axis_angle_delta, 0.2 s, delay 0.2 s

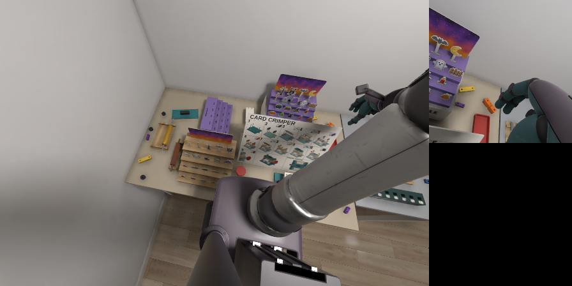R 465 -295 360, -1 -1 -100, 95 -32 -1, 58, tips 15 10 124, 24 83 125, 6 83 125, -10 40 66, -21 39 60. Base. Camera 2 164 880, 42 8 -90, 19 -98 0

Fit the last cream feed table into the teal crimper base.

position: 4.2 9.4 2.0; rotation: 0.00 -0.03 -1.00 16.8; gripper: 5.8; thumb: 0.0 -0.1 0.0; index: 0.0 0.0 0.0; middle: 0.0 0.0 0.0; ring: 0.0 0.0 0.0; little: 0.0 0.0 -0.1
base: 0.0 0.0 0.0
